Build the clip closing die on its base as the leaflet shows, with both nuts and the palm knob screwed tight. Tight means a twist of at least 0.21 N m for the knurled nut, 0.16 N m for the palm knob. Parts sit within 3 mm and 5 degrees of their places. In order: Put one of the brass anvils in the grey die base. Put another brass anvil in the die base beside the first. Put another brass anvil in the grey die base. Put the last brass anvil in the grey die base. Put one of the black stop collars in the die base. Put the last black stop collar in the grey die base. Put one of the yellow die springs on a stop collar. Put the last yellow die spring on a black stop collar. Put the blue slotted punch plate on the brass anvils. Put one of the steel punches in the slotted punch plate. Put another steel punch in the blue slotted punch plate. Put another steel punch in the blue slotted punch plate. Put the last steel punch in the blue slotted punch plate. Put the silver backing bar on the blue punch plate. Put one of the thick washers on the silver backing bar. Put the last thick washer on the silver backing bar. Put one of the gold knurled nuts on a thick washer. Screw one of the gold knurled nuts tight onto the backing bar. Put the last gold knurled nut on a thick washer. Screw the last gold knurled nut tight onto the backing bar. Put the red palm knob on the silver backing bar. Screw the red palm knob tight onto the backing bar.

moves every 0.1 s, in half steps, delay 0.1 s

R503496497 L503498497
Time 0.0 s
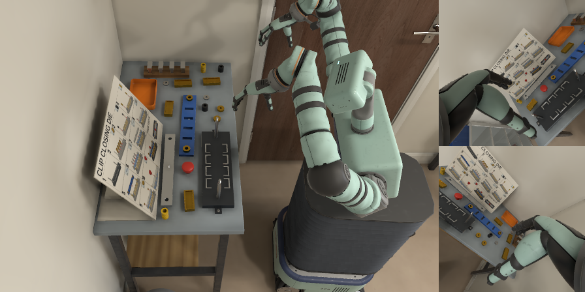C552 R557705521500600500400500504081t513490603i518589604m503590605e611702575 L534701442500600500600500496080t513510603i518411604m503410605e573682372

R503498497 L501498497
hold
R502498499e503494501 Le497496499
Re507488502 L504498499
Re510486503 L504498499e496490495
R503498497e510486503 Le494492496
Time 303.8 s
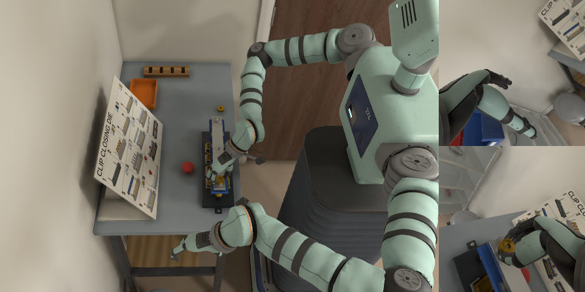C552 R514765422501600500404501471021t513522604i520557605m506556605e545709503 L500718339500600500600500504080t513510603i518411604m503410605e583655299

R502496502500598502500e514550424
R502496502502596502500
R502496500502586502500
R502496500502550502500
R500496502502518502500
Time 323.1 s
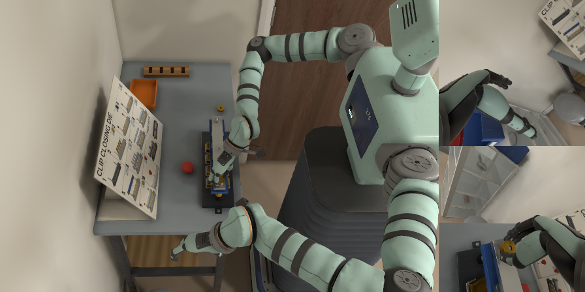C552 R515765421501600500420500440019t510523604i521553604m505557605e544704508 L500718339500600500600500504080t513510603i518411604m503410605e582655299

Rt509526490
hold
R500496508500502500500
R500496508500508500500t511526490
R500496508500528500500
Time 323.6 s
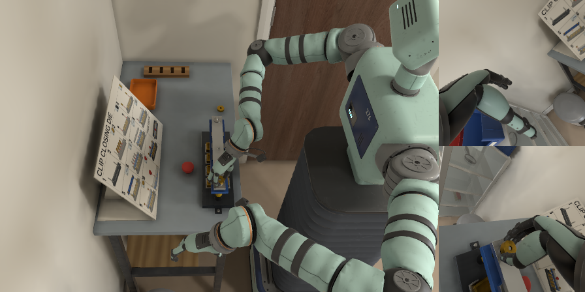C552 R515765421500600500417500444019t509523604i521552604m505557606e544705507 L499718339500600500600500504080t513510603i518411604m503410605e582655299

R500496508500542500500
R500496508502530502500
R500496508
R500496508500504500500m499480491
hold
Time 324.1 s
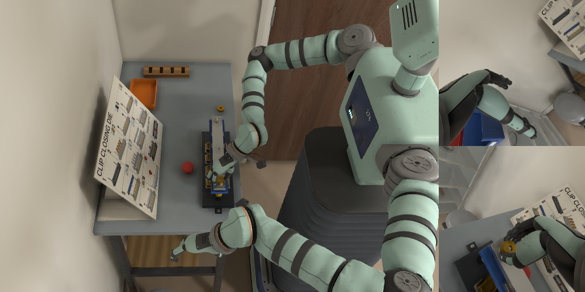C552 R515765421500600500408500461019t510523604i521552604m505558606e545708504 L500718339500600500600500504080t513510603i518411604m503410605e582655299

hold
Rt508519494i498493498m501486494
Rt502506499i499498500m501496499
Rt500499500i500501500m500501500
Rt500499500i500501500m499501500
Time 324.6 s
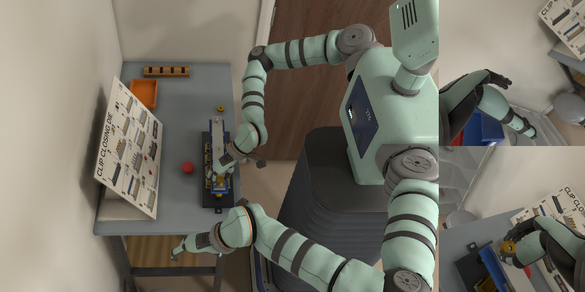C552 R515765421500600500408500461022t510522604i522554605m505559606e545708504 L500718339500600500600500504080t513510603i518411604m503410605e582655299

Rt500498500i500501500m499501500
Rt500498500i499501500m499502500
Rt501494500i499505500m500505500
Rt501492500i500510499m501507499
Rt502493500i499511499m501504499
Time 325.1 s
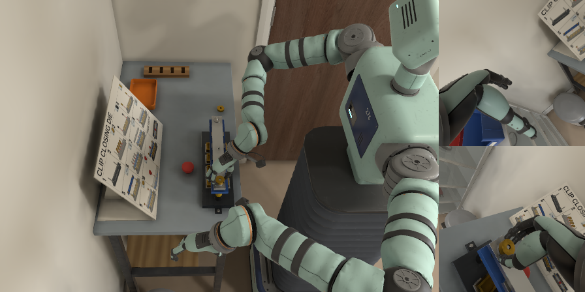C552 R514764422500600500407500462034t511516604i522561605m504565606e545708504 L499718339500600500600500504080t513510603i518411604m503410605e582655299

Ri498507500
Ri498502501
Ri499499501
Rm501500500
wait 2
R502478502t500498500i500502500m500503500
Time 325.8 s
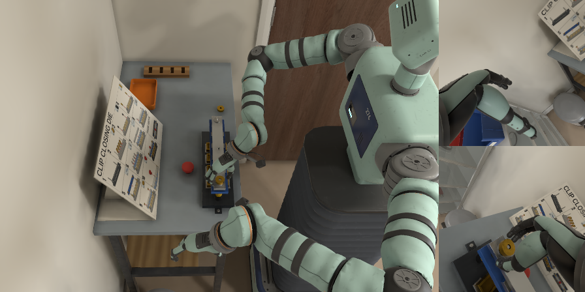C552 R514765421500600500408500462042t512512604i520566606m506566605e545708504 L500718339500600500600500504080t513510603i518411604m503410605e583655299

R503462504e488474502
R500464508m500502500e489474506
R497474515
R490482534500498498500
R483484556500494498500
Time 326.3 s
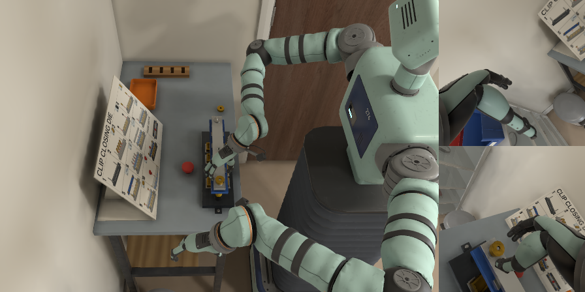C552 R513757425501600500408500461045t512510604i520568606m506569605e544703508 L500718339500600500600500504080t513510603i518411604m503410605e583655299

R477486578500492498500
R473488593499494496500
R474488599497494496500
R475488601498494498500
R477492602500494498500
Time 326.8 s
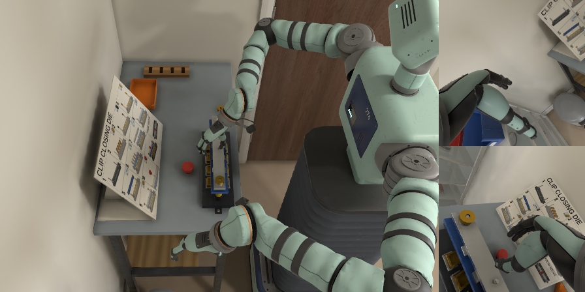C552 R506754449503600499411502455045t512510604i520568606m506569605e552694529 L500718339500600500600500504080t513510603i518411604m503410605e583655299

R477496602500494498500e538458558
R477500602500496498500
R481504603500496500500
R483510603500496500500
R487516600500496500500
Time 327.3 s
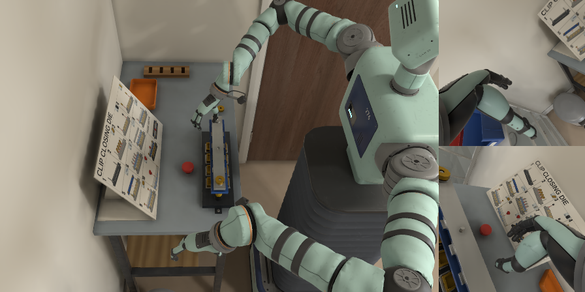C552 R501756478504600498413503451045t512510604i520568606m506569605e564685543 L500718339500600500600500504080t513510603i518411604m503410605e583655299

R489524600502494500500
R493532597502494500500
R498538596500496502500
R504542593500496502500
R511548589
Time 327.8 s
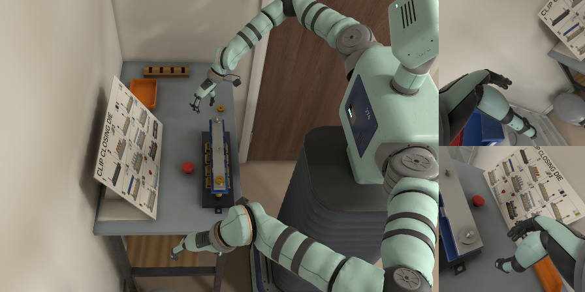C552 R499765504504600499415502447045t512510604i520568606m506569605e571683548 L499718339500600500600500504080t513510603i518411604m503410605e583655299

R521550588502498502500
R536552581503500504500
R547554572501500504500
R555552561501500504500
R556546546503500504500
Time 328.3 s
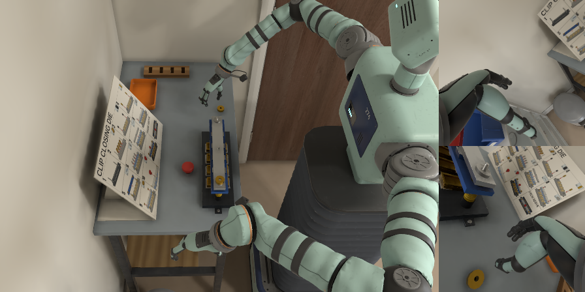C552 R509781525501600499415501447045t512510604i520568606m506569605e583691553 L500718339500600500600500504080t513510603i518411604m503410605e583655299

R545540530
R528532517
R513516506
hold
R502498500500500502500
